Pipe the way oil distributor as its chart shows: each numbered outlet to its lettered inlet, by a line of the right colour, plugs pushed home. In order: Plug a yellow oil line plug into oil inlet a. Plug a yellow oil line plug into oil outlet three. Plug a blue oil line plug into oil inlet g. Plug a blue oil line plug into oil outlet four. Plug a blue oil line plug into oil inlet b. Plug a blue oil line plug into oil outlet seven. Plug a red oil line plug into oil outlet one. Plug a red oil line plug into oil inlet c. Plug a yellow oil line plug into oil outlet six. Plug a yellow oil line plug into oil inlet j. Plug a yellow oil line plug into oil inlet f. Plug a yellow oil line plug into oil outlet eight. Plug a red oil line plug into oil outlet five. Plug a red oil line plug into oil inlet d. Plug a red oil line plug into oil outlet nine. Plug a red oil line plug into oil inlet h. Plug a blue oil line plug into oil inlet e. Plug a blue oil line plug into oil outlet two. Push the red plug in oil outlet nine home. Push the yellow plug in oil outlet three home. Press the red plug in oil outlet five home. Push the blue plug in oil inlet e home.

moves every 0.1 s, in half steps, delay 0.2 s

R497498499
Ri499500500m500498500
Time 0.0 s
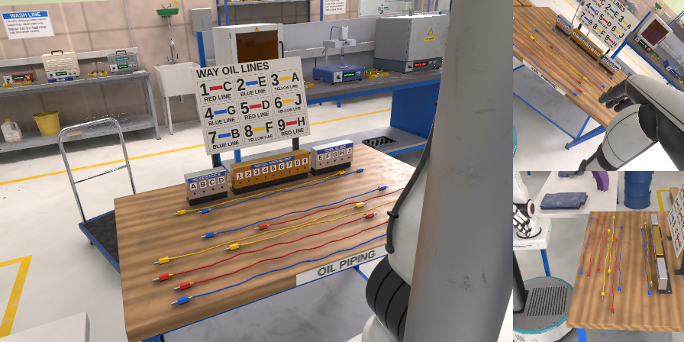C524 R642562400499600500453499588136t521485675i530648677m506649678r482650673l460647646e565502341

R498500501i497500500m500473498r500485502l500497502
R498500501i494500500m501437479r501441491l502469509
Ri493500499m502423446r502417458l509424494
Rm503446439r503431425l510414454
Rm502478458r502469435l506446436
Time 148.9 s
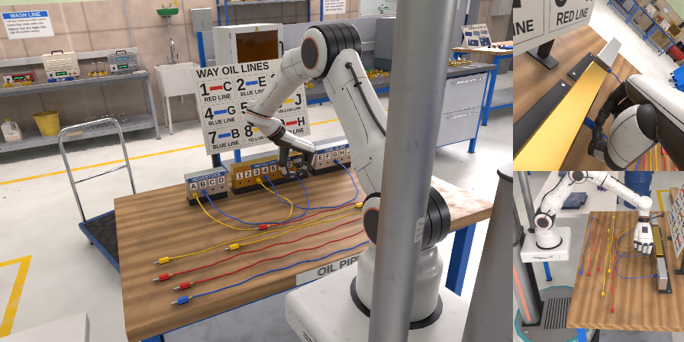C524 R529637535501600497591500541000t525555655i527575657m510564589r486561580l469559573e538522437

R505496492
R505500492
hold
R502500499
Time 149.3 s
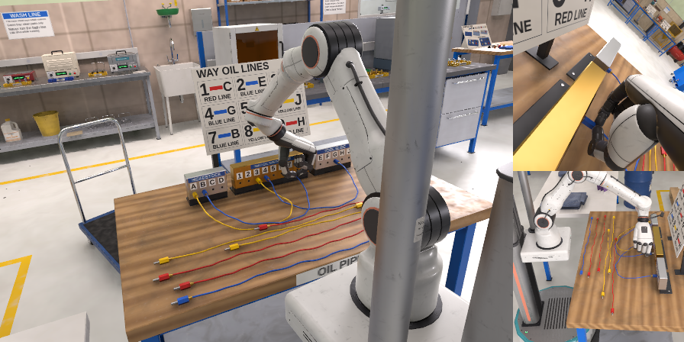C524 R529637534501600498591500541000t525555655i527575657m510564589r486561580l469559573e539521436

R501498502
R499498506
R497498507
hold
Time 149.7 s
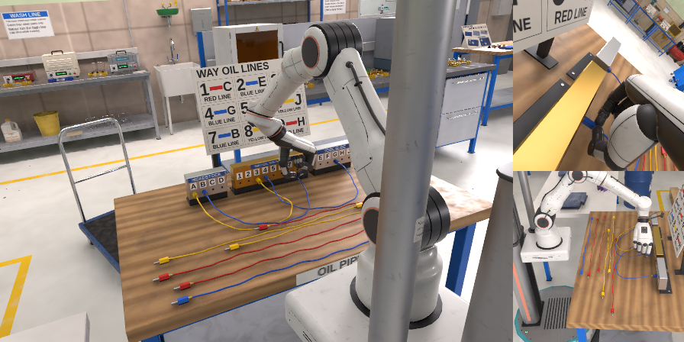C524 R529637535501600498591500541000t525555655i527575657m510564589r486561580l469559573e539522437

hold
hold
R499498503
R497498507
R495498508
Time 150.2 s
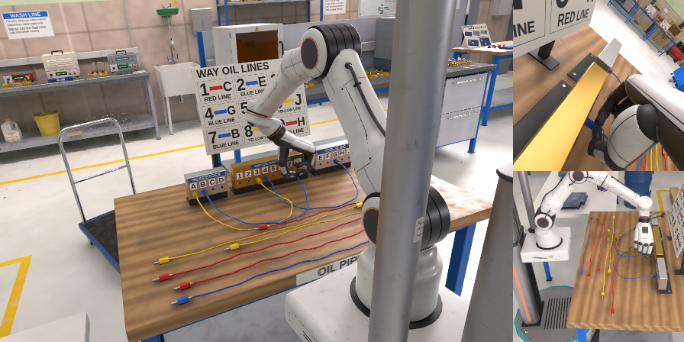C524 R529638536501600497591500541000t525555655i527575657m510564589r486561580l469559573e538522438

R495496510
R494498513
R493498516
R492496514
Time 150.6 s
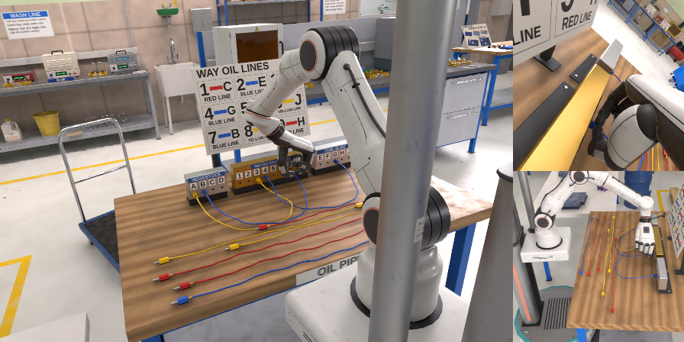C524 R528638537501600497592500540000t524555655i527576657m510564589r486561580l469559573e538524439

R494496513
hold
hold
hold
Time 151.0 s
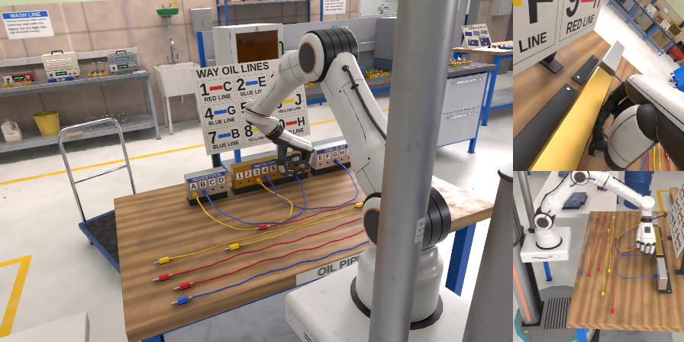C524 R527638539501600497592500540000t524555655i527576657m510564589r486561580l469559573e537525440

Rt501505498i501496498
Rt500500501i500499500
Rt500499500i500501500
Rt500498500i500502500
Rt500497500i500503500
Rt500496500i500503500
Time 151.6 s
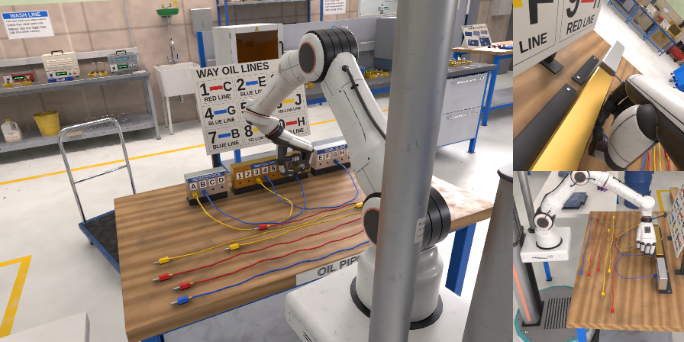C524 R527637539501600498591500540000t523555655i527576657m510564589r486561580l469559573e537525440

Rt500496500i499508500m500499506r500499502l500499502
Ri499508500m500499508r500497509l501497508
Ri499508500m499499508r500499507l500499506
Rt501499499i499501500m499500509r500499504l501499503
